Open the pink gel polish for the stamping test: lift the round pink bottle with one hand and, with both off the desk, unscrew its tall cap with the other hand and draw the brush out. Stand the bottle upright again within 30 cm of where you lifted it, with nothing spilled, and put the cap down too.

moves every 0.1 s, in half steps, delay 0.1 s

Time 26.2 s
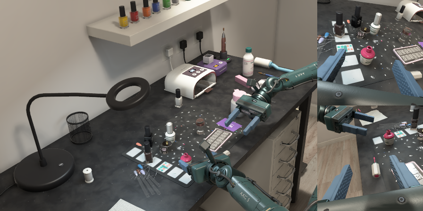C530 R552678521430532436432499574066e662653580 L514682491462534586592500540082e561643376

hold
hold
hold
hold
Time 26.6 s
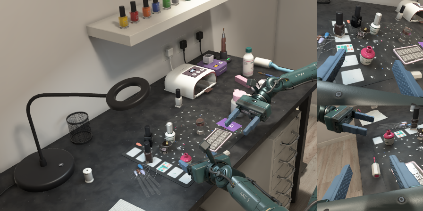C530 R552678521430532436432499574066e662653580 L514682491462534586592500540082e561644376

hold
hold
hold
hold
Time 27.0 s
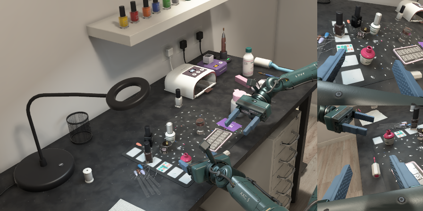C530 R552678521430532436432499574066e662653580 L514682491462534586592500540082e561644376

done
